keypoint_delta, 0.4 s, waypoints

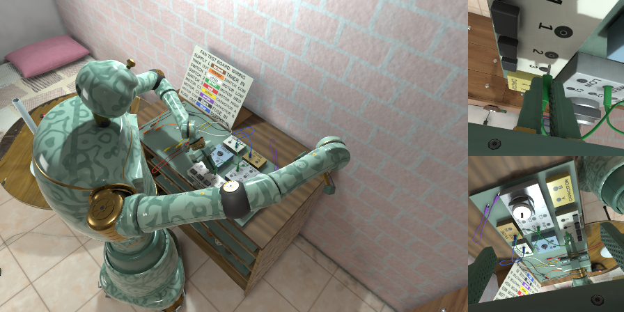R 247 770 558, -27 92 28, -73 0 -68, 110. L -15 1051 778, 53 71 -46, 64 2 76, 9. Base. Camera 1948, 6 77 63, 100 -7 0

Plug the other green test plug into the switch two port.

R500500500 L499504499496500494507500508 B500500500
